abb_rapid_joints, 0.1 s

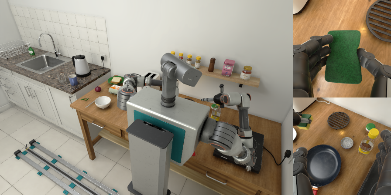R joints 32 22 -11 125 -133 91 -90, 557 -115 1187, 63 52 -57, 63 -77 0, 126, tips 0 -75 145, 23 74 147, 0 74 147, -23 74 147. L joints 73 37 -87 100 -145 90 -5, 634 246 995, 56 35 -76, 39 -91 -13, 46, tips 0 35 145, 23 -24 147, 0 -29 147, -23 -30 147. Torso joints 818. Base. Camera -600 -293 1948, 69 44 -57, 53 -85 -1
T_ROB_R: MoveAbsJ [32.1,22.2,-10.5,125.0,-132.6,91.2,-89.7], vmax, fine, tool0;
T_ROB_R: g_MoveTo 126.1;
T_ROB_R: Set_thumb [0.0,-75.3,145.1];
T_ROB_R: Set_index [23.0,73.7,146.7];
T_ROB_R: Set_middle [0.0,73.7,146.7];
T_ROB_R: Set_ring [-23.0,73.7,146.7];
T_ROB_L: MoveAbsJ [73.2,37.5,-86.7,100.0,-145.2,89.5,-5.4], vmax, fine, tool0;
T_ROB_L: g_MoveTo 45.9;
T_ROB_L: Set_thumb [0.0,34.8,145.1];
T_ROB_L: Set_index [23.0,-24.5,146.8];
T_ROB_L: Set_middle [0.0,-28.8,146.8];
T_ROB_L: Set_ring [-23.0,-29.9,147.1];
Set_torso [818.4];
Set_base [0.0,0.0,0.0];

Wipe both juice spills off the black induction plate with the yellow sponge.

T_ROB_R: MoveAbsJ [32.1,22.2,-10.5,125.1,-132.6,91.2,-89.7], vmax, fine, tool0;
T_ROB_R: Set_index [23.0,73.6,146.8];
T_ROB_R: Set_middle [0.0,73.6,146.8];
T_ROB_R: Set_ring [-23.0,73.6,146.8];
T_ROB_L: MoveAbsJ [74.1,38.7,-87.7,110.1,-144.5,91.0,-6.9], vmax, fine, tool0;
T_ROB_L: g_MoveTo 30.7;
T_ROB_L: Set_thumb [0.0,30.5,145.2];
T_ROB_L: Set_index [23.0,-24.4,146.8];
T_ROB_L: Set_middle [0.0,-26.2,146.2];
T_ROB_L: Set_ring [-23.0,-26.5,146.6];
Set_base [0.0,0.1,0.0];
